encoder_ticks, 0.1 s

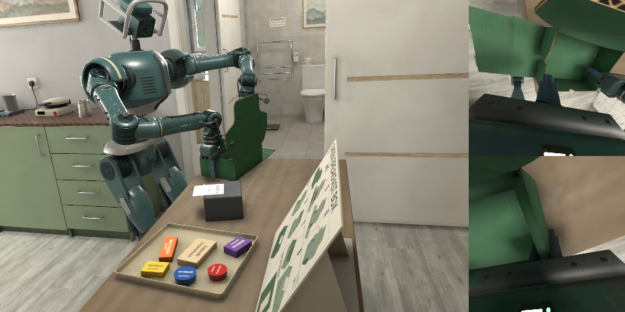R joints 63 32 -79 95 68 -88 61, 450 -118 16, -1 1 -100, 0 -100 -1, 9. L joints 97 42 -107 104 -78 61 -121, 449 114 120, -1 -31 -95, 4 -95 31, 0. Torso joints 429. Base. Camera 1205 -1227 522, -49 81 -31, 87 50 -6
2761,2409,1147,3133,2817,1047,2748,9,3151,2530,826,3233,1164,2743,671,0,429,0,0,2048

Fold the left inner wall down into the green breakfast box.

2755,2418,1154,3133,2823,1060,2737,6,3120,2654,843,3201,1248,2731,526,0,431,0,0,2048
